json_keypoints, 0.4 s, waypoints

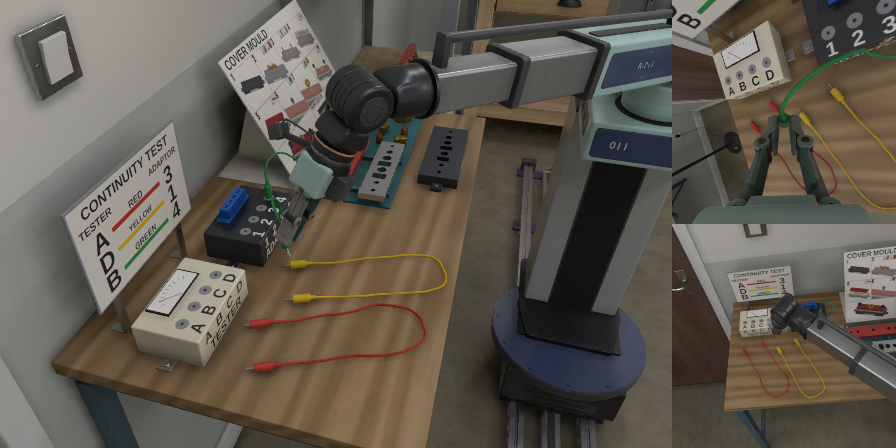R 664 -580 140, 25 -39 -89, -91 22 -35, 13. Base. Camera 1261 -314 661, -75 -24 -61, -30 95 -1
{"arm": {"points": [633.7, -533.9, 247.0, 678.5, -583.9, 146.2, 648.9, -576.8, 134.7]}, "base": [0.0, 0.0, 0.000]}

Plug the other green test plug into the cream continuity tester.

{"arm": {"points": [741.8, -562.6, 226.5, 756.5, -647.3, 142.2, 736.5, -647.5, 141.3]}}
